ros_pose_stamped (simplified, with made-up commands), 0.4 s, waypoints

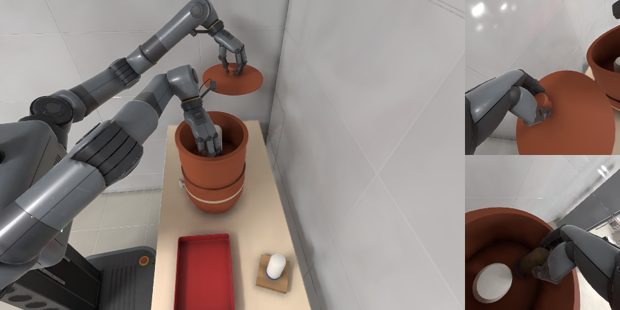R 519 133 328, 0 0 -100, 29 -96 0, 39, tips 17 21 123, 26 77 125, 6 76 124, -13 40 62. L 656 426 427, 8 -6 -100, -81 58 -10, 19, tips 16 -29 123, 25 -65 124, 6 -64 124, -14 -58 121. Camera 471 -431 908, 15 66 -74, 98 -20 2
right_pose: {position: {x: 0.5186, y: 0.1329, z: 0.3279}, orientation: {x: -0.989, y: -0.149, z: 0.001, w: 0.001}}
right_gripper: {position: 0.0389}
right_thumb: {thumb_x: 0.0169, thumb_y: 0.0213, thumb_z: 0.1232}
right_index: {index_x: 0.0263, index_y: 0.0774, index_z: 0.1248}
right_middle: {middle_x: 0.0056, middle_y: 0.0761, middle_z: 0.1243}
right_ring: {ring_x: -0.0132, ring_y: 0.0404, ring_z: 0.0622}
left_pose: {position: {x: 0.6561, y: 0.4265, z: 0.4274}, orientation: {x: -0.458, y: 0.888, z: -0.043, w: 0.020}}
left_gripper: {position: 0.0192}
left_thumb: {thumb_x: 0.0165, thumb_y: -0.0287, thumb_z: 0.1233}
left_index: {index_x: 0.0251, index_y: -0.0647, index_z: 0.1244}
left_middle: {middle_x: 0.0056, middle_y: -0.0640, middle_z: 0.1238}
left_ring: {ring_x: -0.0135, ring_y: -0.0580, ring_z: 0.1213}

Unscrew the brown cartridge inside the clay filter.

right_pose: {position: {x: 0.5169, y: 0.1316, z: 0.3295}, orientation: {x: -0.881, y: -0.474, z: -0.003, w: 0.000}}
right_gripper: {position: 0.0242}
right_thumb: {thumb_x: 0.0212, thumb_y: 0.0587, thumb_z: 0.1093}
right_index: {index_x: 0.0243, index_y: 0.0540, index_z: 0.1188}
right_middle: {middle_x: 0.0056, middle_y: 0.0547, middle_z: 0.1170}
right_ring: {ring_x: -0.0132, ring_y: 0.0409, ring_z: 0.0578}
left_pose: {position: {x: 0.6548, y: 0.4259, z: 0.4306}, orientation: {x: -0.458, y: 0.888, z: -0.043, w: 0.021}}
left_gripper: {position: 0.0043}
left_thumb: {thumb_x: 0.0221, thumb_y: -0.0652, thumb_z: 0.1080}
left_index: {index_x: 0.0232, index_y: -0.0410, index_z: 0.1154}
left_middle: {middle_x: 0.0056, middle_y: -0.0462, middle_z: 0.1142}
left_ring: {ring_x: -0.0137, ring_y: -0.0579, ring_z: 0.1213}
